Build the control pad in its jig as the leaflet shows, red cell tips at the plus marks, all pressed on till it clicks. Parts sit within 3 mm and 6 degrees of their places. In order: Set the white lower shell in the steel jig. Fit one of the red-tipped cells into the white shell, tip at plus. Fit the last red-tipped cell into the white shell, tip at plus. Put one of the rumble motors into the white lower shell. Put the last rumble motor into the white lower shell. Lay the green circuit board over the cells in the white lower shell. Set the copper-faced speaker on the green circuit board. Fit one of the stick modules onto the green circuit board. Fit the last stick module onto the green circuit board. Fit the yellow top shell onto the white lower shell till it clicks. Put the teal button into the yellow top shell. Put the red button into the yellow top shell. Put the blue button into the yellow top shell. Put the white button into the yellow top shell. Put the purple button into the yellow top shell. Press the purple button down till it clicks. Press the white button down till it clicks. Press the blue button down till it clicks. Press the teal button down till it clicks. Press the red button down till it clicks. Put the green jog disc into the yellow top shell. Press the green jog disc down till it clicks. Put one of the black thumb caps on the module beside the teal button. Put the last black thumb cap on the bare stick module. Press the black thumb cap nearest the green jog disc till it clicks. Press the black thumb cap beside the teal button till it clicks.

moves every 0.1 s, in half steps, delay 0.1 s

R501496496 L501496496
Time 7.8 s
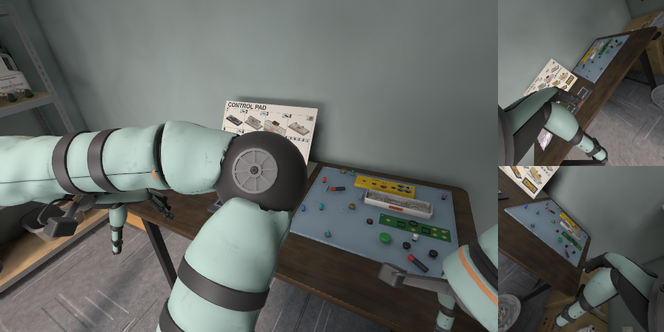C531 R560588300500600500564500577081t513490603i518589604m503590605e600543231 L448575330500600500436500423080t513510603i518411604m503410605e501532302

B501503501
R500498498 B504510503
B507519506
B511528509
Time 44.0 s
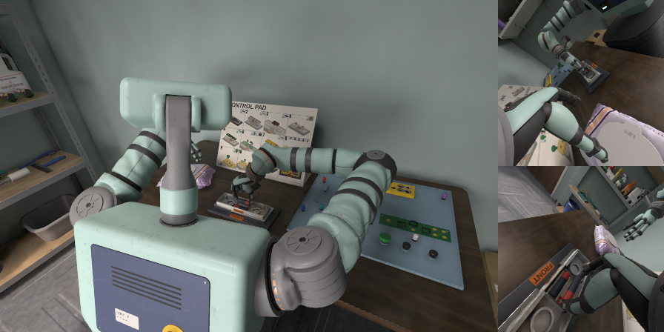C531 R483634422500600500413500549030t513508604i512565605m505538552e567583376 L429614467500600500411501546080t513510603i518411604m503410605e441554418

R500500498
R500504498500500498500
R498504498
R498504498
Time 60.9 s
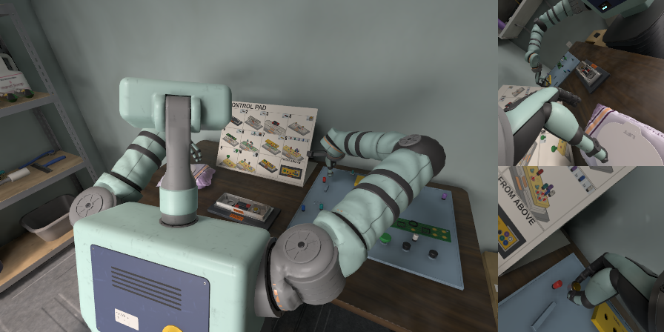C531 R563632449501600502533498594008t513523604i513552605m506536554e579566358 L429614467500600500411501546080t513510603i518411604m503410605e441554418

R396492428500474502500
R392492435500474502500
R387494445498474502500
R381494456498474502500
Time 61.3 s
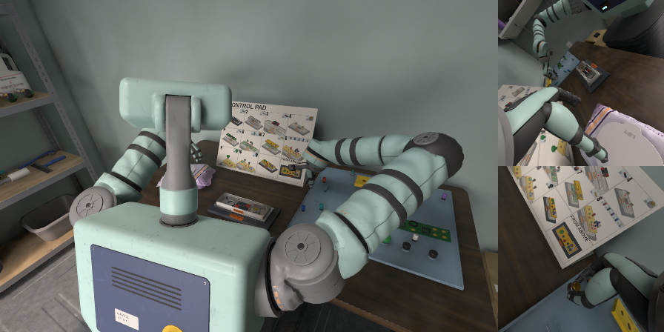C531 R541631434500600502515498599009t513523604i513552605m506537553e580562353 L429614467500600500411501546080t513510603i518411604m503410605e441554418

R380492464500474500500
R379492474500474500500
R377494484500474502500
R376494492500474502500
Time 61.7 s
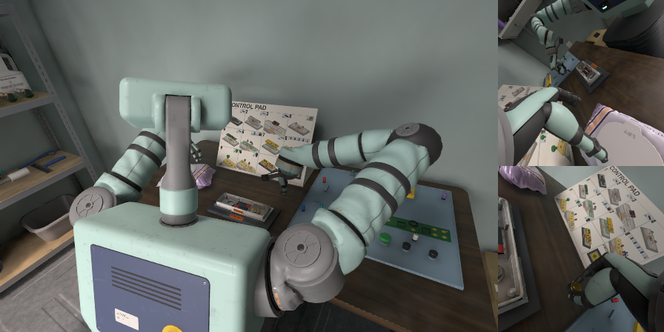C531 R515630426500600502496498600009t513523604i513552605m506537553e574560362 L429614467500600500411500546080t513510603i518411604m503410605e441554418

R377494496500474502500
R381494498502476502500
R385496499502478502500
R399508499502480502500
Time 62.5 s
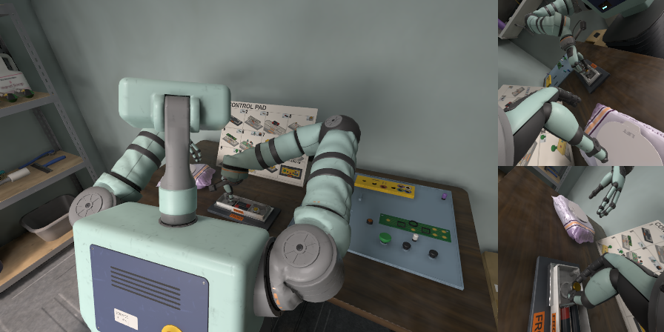C531 R471634425499600502465498594009t513523604i513552605m506537553e547563384 L429614467500600500411501546080t513510603i518411604m503410605e441554418

R502504498502500500500
hold
hold
hold
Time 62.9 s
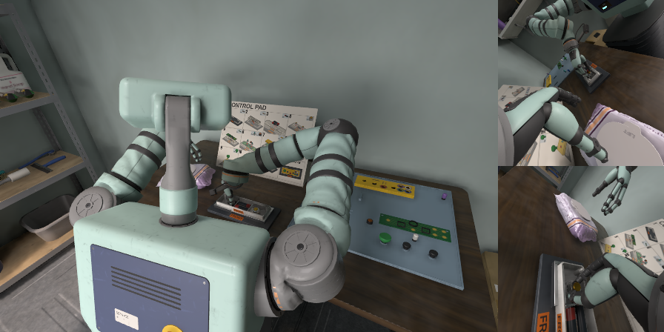C531 R471637425499600502465497594009t513523604i513552605m506537553e547565385 L429614467500600500411501546080t513510603i518411604m503410605e441554418

hold
R502496498
R504496499
hold
R502498498
hold
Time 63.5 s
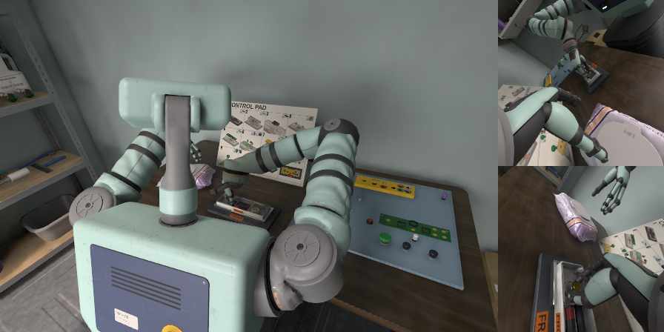C531 R471637425499600502465497594009t513523604i513552605m506537553e547564384 L429614467500600500411501546080t513510603i518411604m503410605e441554418

hold
R498498500498500498500
R498500502
R498500502498500500500
R500500500
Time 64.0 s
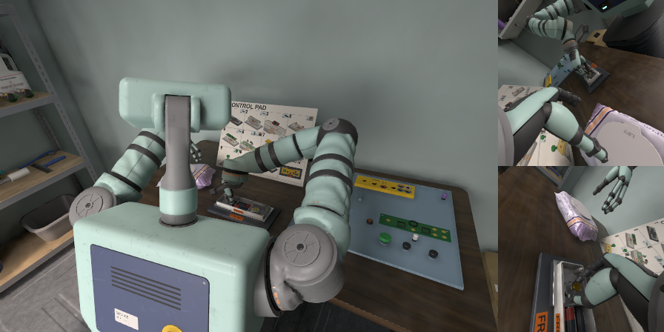C531 R471637426500600501465499594009t513523604i513552605m506537553e546564385 L429614467500600500411501546080t513510603i518411604m503410605e441554418

R500502498
R501502496
hold
R500500498
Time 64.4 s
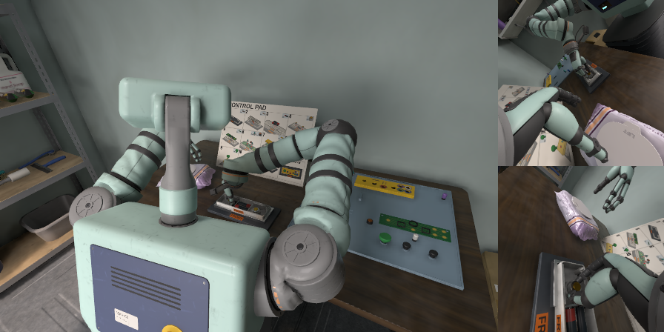C531 R471638426499600501465499594009t513524604i513552605m506537553e546565385 L429614467500600500411501546080t513510603i518411604m503410605e441554418

hold
hold
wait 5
Rt500508498i501492498
Rt500499500i500499500
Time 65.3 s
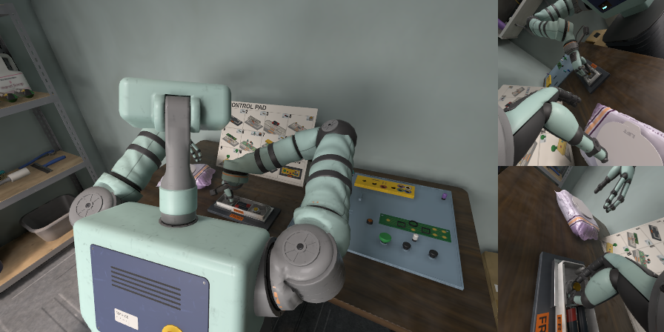C531 R471638426499600501465499594009t513523604i513552605m506537553e546565385 L429614467500600500411501546080t513510603i518411604m503410605e441554418

Ri500501500
Rt500498500i500501500
R500490498t500499500i500502500
R501480496t500498500i500502500
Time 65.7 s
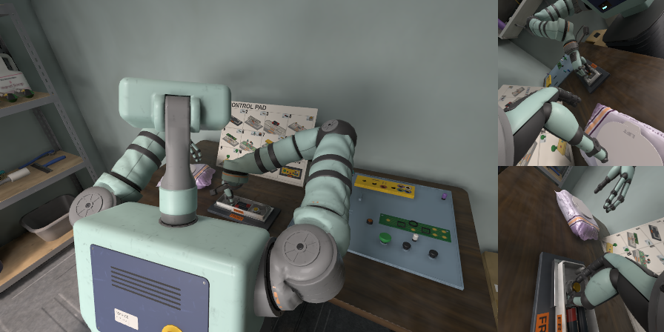C531 R471638426499600501465499594012t512521604i513554606m506537553e546565385 L429614467500600500411501546080t513510603i518411604m503410605e441554418

R501464496
R500456498t501500500i500503500m500499504
R500460498t500501500m500499506
R500472498m500499507
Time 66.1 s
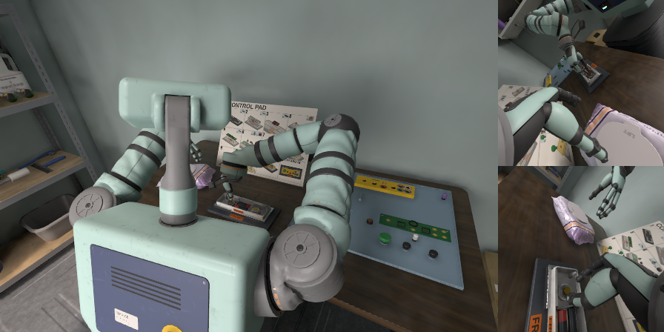C531 R471631426499600501465499594014t513520604i513557606m506537555e547561383 L429614467500600500411501546080t513510603i518411604m503410605e441554418

R500486498
R500494498m500500504
Rm500500502
hold
Rm500501501
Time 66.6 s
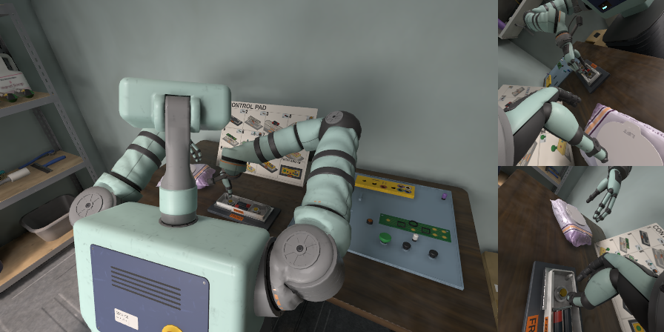C531 R471628426499600501465499594014t513521604i513558606m506536562e547559382 L429614467500600500411501546080t513510603i518411604m503410605e441554418

Rt500496501i500504501
Rt500487502i499515501
Rt500477501i500524500
Rt500474498i500525497
Rt500480497
hold
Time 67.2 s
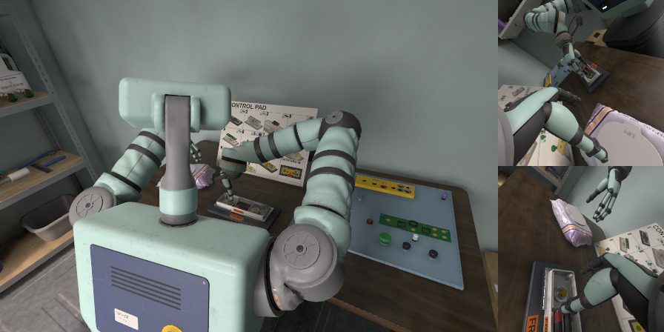C531 R471628426499600501465499594046t512500606i512582606m506537563e547559382 L429614467500600500411501546080t513510603i518411604m503410605e441554418

hold
hold
R500482498t500502501i500498500
R507468495500502500500t500508501i500493496
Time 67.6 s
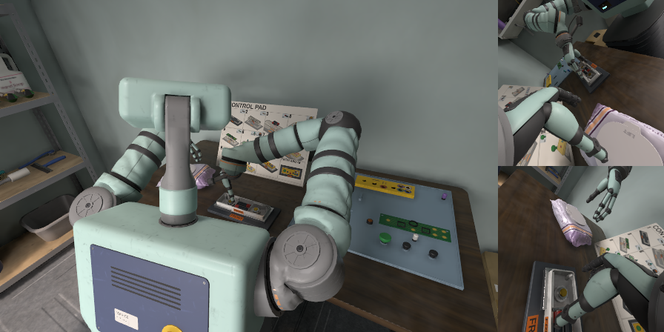C531 R471628426499600501465499594059t512490603i512585605m506537563e547559382 L429614467500600500411501546080t513510603i518411604m503410605e441554418

R538464488500508500500t500510498i500490491
R574470479500512500500t500512494i500491489
R601484473500516500500t501508494i501492489
R614494469500520498500i501491493
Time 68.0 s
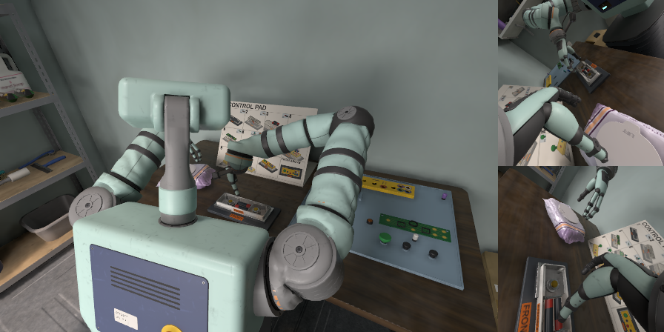C531 R479622424499600501470499595043t512499602i513573598m506537563e554555377 L429614467501600500411501546080t513510603i518411604m503410605e441554418

R618500467500522498500t497498492i501491496e577498429
R618504467498522500500i500498499e577502420
R620504467498520500500t499500488i500497500
R620502467498520498500t500507492
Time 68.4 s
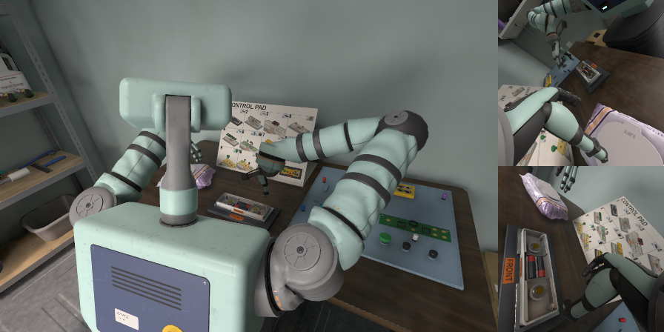C531 R504622418499600501485499599030t514507599i514563591m506537563e571555361 L429614467500600500411501546080t513510603i518411604m503410605e441554418

R620504467498522498500t500509496i500499500
R620504467498522498500t499501500i500497499m500500499
R618504467498522498500t499496500i500499500
R618502467498522498500t500502498
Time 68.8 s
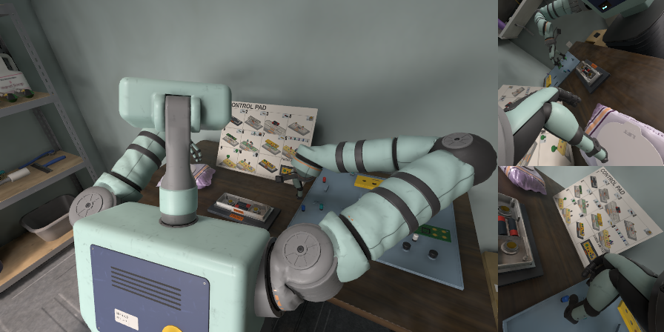C531 R531623411500600501501499600023t513513592i514562591m506537563e585559339 L429614467500600500411501546080t513510603i518411604m503410605e441554418

R620502467500522498500i500498500
R618502469500522498500t501508498i501495499m500500498
R618502469498522498500t501503500i500501500m500500501
R618502469498520500500
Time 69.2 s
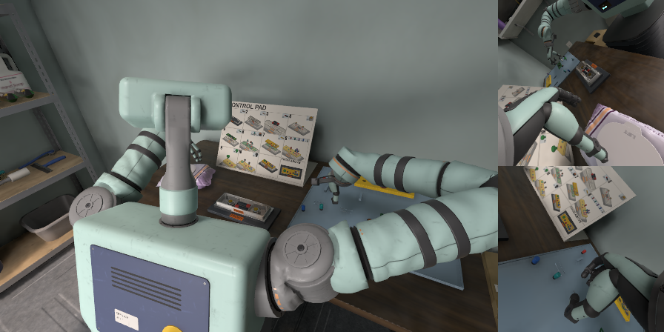C531 R557625404500600501517499599020t513515590i514559591m506537561e590565317 L429614467500600500411501546080t513510603i518411604m503410605e441554418

R618502469500520500500
R616502469500522498500
R616502469498522498500
R616504469498520498500
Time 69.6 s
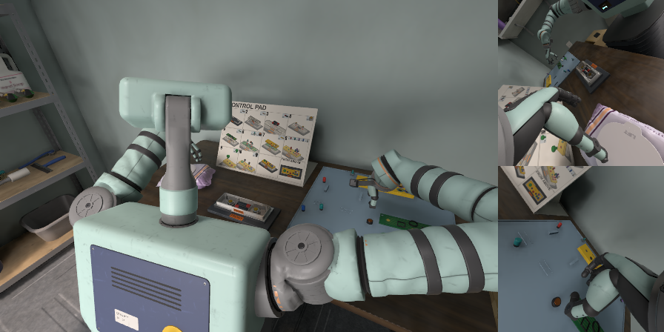C531 R583626398499600501532500595020t514517591i514561591m506537563e590569303 L429614467500600500411500546080t513510603i518411604m503410605e441554418

R605510471500520498500
R591520475500518498500
R561538483500512498500
R534550491500506498500
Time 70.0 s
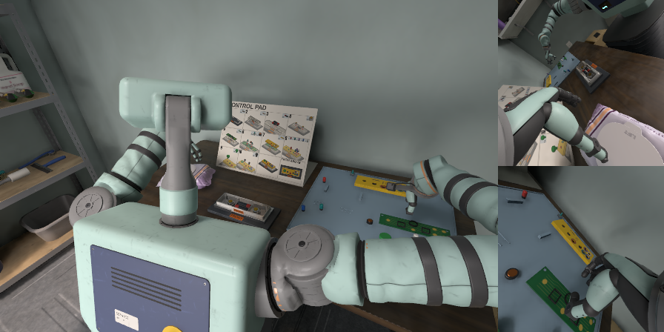C531 R607629392500600500546500589020t514517591i514562591m506537563e589570298 L429614467500600500411500546080t513510603i518411604m503410605e441554418

R512546498
R500534498
R496516499
hold
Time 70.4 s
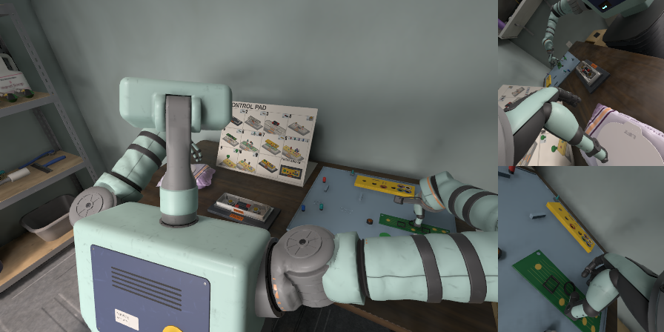C531 R612639391500600500548500588020t514517591i514562591m506537563e590570300 L429614467500600500411500546080t513510603i518411604m503410605e441554418

hold
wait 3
R496496499
hold
hold
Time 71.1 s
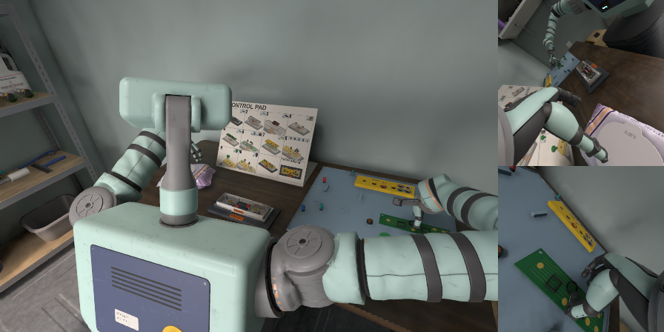C531 R611640391500600500548500588020t514517591i514562591m506537563e590570301 L429614467500600500411500546080t513510603i518411604m503410605e441554418

R498494500
hold
R498496500
R498504500
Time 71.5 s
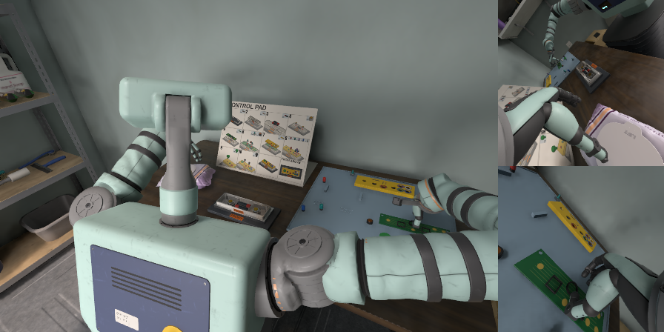C531 R611640391500600500548500588020t514517591i514562591m506537563e590570301 L429614467500600500411500546080t513510603i518411604m503410605e441554418

R498512498500502500500
R498514498
R496514499
R496510499
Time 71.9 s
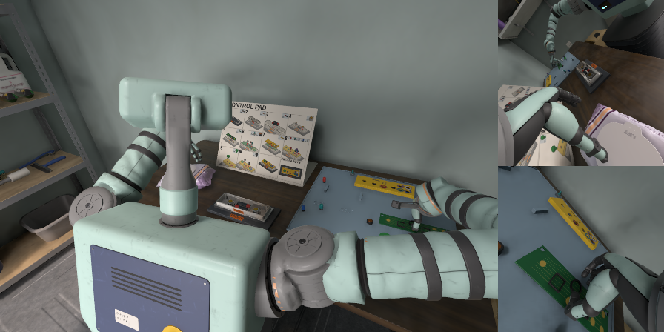C531 R611643391500600500549500587020t514517591i514562591m506537563e590570302 L429614467500600500411500546080t513510603i518411604m503410605e441554418

R498504500
hold
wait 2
Rt500504500i500495500
hold
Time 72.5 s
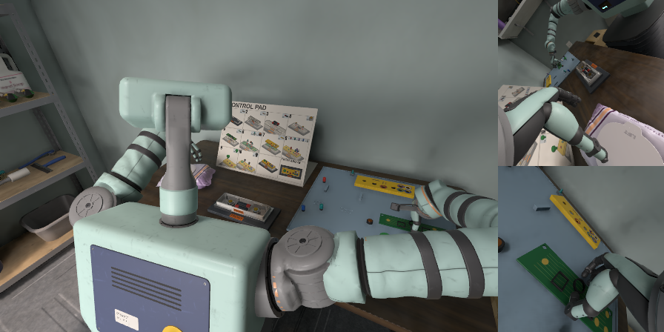C531 R611645391500600500549500587020t514517591i514561591m506537563e590571303 L429614467500600500411500546080t513510603i518411604m503410605e441554418

Rt500504500i500495500
Ri501495500
Rt501502500i501495500
Rt500502500i500497500
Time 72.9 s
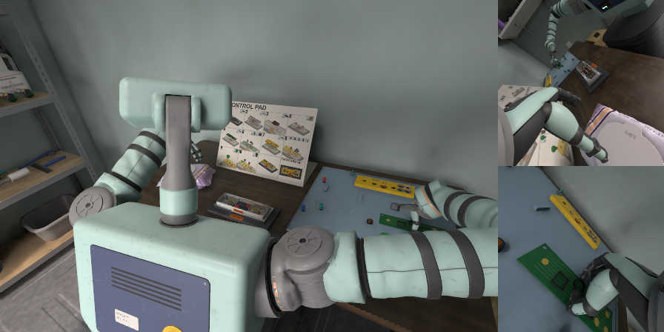C531 R611645391500600500549500587012t514521591i515555592m506537563e590571303 L429614467500600500411500546080t513510603i518411604m503410605e441554418

Rt500499499i500499499
Rt500502498i500497498m500500498
Rm500500497
Rt500504499i500496499
Rt500504499i501495499m500500497
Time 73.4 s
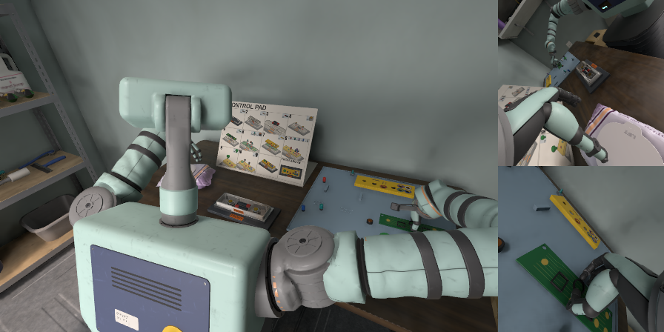C531 R611645391500600500549500587011t514522590i515554591m506537561e590571303 L429614467500600500411500546080t513510603i518411604m503410605e441554418

Rt500503499i501496499m500500497
Rt500502499
R498490498m500500497
R498474498
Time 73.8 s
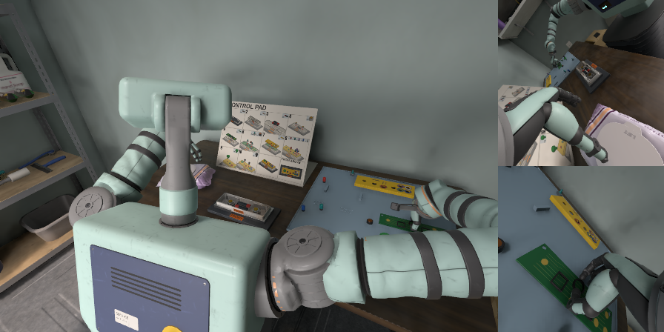C531 R611645391500600500549500587011t514522591i515554592m506537557e590571303 L429614467500600500411500546080t513510603i518411604m503410605e441554418

R488454500m500500498
R473434504
R446434512
R412454521t500503498i501495498
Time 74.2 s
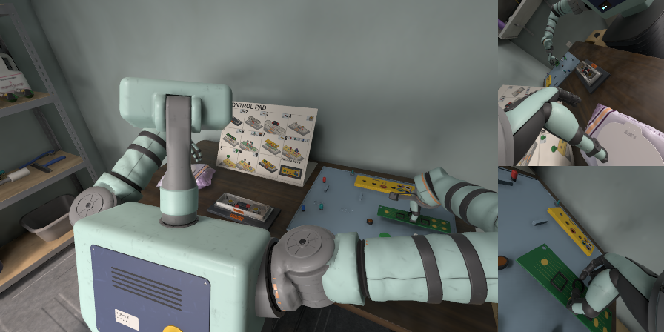C531 R608634392500600500549500587011t514522591i515554592m506537555e589570300 L429614467500600500411500546080t513510603i518411604m503410605e441554418

R391474526t500504498i501494498m500501499
R382486529i501493497m500501498
R378490528t500505498
R378492528t500506497i501492496
